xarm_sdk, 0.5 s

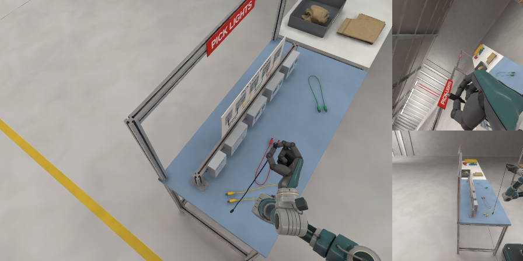R 462 -277 1541, 92 -38 12, -38 -92 0, 1, tips 17 34 107, 20 56 108, 6 45 63, -10 43 56, -22 42 50. Base. Camera 407 111 2252, 35 -37 -86, -82 -56 -9
arm.set_servo_cartesian([461.9, -277.1, 1540.7, -1.2, -83.3, 158.8])
arm.set_gripper_position(10)
arm.move_thumb(16.7, 34.2, 106.7)
arm.move_index(19.6, 55.6, 108.5)
arm.move_middle(6.3, 45.1, 62.7)
arm.move_ring(-10.4, 43.1, 55.6)
arm.move_little(-22.1, 42.1, 50.5)
base.move(0.0, 0.0, 0.0)

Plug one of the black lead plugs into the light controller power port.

arm.set_servo_cartesian([461.8, -277.1, 1540.7, -0.5, -83.3, 158.0])
arm.set_gripper_position(0)
arm.move_thumb(16.8, 40.4, 104.4)
arm.move_index(19.9, 48.5, 103.7)
arm.move_middle(6.3, 44.6, 63.0)
arm.move_ring(-10.1, 42.5, 55.9)
arm.move_little(-21.6, 41.7, 50.9)
base.move(0.0, 0.1, 0.0)
